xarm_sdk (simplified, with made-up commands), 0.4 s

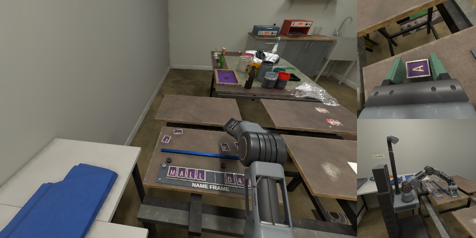R 596 -145 28, -16 -78 -60, -98 20 0, 58. Base. Head 9 37. Camera 26 179 628, 78 12 -61, 15 -99 0
arm.set_servo_cartesian([596.4, -145.2, 28.1, 179.9, -52.9, -101.3])
arm.set_gripper_position(528)
base.move(0.0, 0.0, 0.0)
head.move(8.6, 37.5)

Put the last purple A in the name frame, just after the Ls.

arm.set_servo_cartesian([596.5, -145.1, 29.0, 179.9, -52.9, -101.3])
arm.set_gripper_position(474)
head.move(8.5, 37.6)
